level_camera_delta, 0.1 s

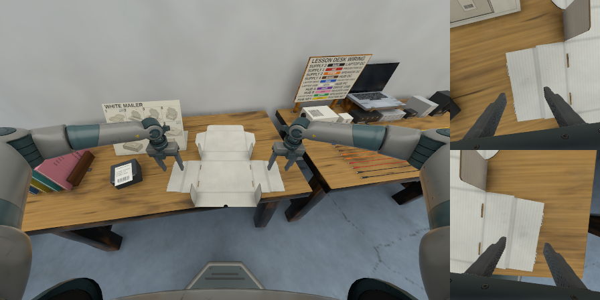R 272 628 458, -7 100 0, 100 7 0, 80. L -265 628 456, 7 100 0, 100 -7 1, 80. Base. Head 0 47. Camera 698, 0 73 68, 100 0 0

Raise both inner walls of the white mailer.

R500509500 L500509500 B500500500
